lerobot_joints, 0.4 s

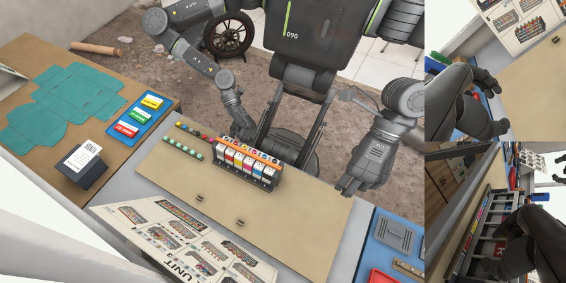R joints 73 50 -110 129 1 -35 21, 382 -59 61, 66 7 -74, 0 100 9, 21, tips 15 23 124, 15 71 126, 6 45 63, -10 42 56, -22 41 51. L joints 113 69 -112 130 62 -67 68, 421 257 204, 0 0 -100, -100 1 0, 40, tips 15 -19 124, 24 -74 125, 6 -74 125, -10 -41 66, -22 -39 59. Torso joints 322. Base. Camera 787 156 772, -44 -35 -83, -53 84 -8
{"right_j1.pos": 73.5, "right_j2.pos": 50.0, "right_j3.pos": -110.1, "right_j4.pos": 129.3, "right_j5.pos": 0.9, "right_j6.pos": -35.1, "right_j7.pos": 21.3, "right_grip.pos": 21, "right_thumb_x.pos": 15.1, "right_thumb_y.pos": 22.6, "right_thumb_z.pos": 124.3, "right_index_x.pos": 14.9, "right_index_y.pos": 70.9, "right_index_z.pos": 125.5, "right_middle_x.pos": 6.2, "right_middle_y.pos": 45.4, "right_middle_z.pos": 62.6, "right_ring_x.pos": -10.3, "right_ring_y.pos": 42.0, "right_ring_z.pos": 55.9, "right_little_x.pos": -21.9, "right_little_y.pos": 41.0, "right_little_z.pos": 51.1, "left_j1.pos": 113.4, "left_j2.pos": 68.5, "left_j3.pos": -111.7, "left_j4.pos": 129.7, "left_j5.pos": 61.7, "left_j6.pos": -67.2, "left_j7.pos": 67.6, "left_grip.pos": 42, "left_thumb_x.pos": 14.8, "left_thumb_y.pos": -19.0, "left_thumb_z.pos": 124.4, "left_index_x.pos": 23.7, "left_index_y.pos": -73.9, "left_index_z.pos": 125.4, "left_middle_x.pos": 6.2, "left_middle_y.pos": -74.4, "left_middle_z.pos": 125.1, "left_ring_x.pos": -9.6, "left_ring_y.pos": -40.5, "left_ring_z.pos": 66.1, "left_little_x.pos": -21.5, "left_little_y.pos": -39.2, "left_little_z.pos": 59.3, "t1.pos": 322.4, "forward.pos": 0.0, "left.pos": 0.0, "turn_left.pos": 0.0}

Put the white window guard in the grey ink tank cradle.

{"right_j1.pos": 73.4, "right_j2.pos": 50.0, "right_j3.pos": -110.1, "right_j4.pos": 129.2, "right_j5.pos": 0.8, "right_j6.pos": -35.0, "right_j7.pos": 21.3, "right_grip.pos": 31, "right_thumb_x.pos": 15.2, "right_thumb_y.pos": 14.5, "right_thumb_z.pos": 124.4, "right_index_x.pos": 14.8, "right_index_y.pos": 77.3, "right_index_z.pos": 125.7, "right_middle_x.pos": 6.2, "right_middle_y.pos": 44.4, "right_middle_z.pos": 66.6, "right_ring_x.pos": -10.3, "right_ring_y.pos": 42.0, "right_ring_z.pos": 58.9, "right_little_x.pos": -21.8, "right_little_y.pos": 41.0, "right_little_z.pos": 53.1, "left_j1.pos": 113.4, "left_j2.pos": 68.5, "left_j3.pos": -111.7, "left_j4.pos": 129.7, "left_j5.pos": 61.7, "left_j6.pos": -67.2, "left_j7.pos": 67.6, "left_grip.pos": 42, "left_thumb_x.pos": 14.9, "left_thumb_y.pos": -19.1, "left_thumb_z.pos": 124.0, "left_index_x.pos": 23.6, "left_index_y.pos": -74.0, "left_index_z.pos": 125.4, "left_middle_x.pos": 6.2, "left_middle_y.pos": -74.5, "left_middle_z.pos": 125.1, "left_ring_x.pos": -9.6, "left_ring_y.pos": -40.6, "left_ring_z.pos": 65.4, "left_little_x.pos": -21.3, "left_little_y.pos": -39.5, "left_little_z.pos": 59.5, "t1.pos": 322.4, "forward.pos": 0.0, "left.pos": -0.1, "turn_left.pos": 0.0}
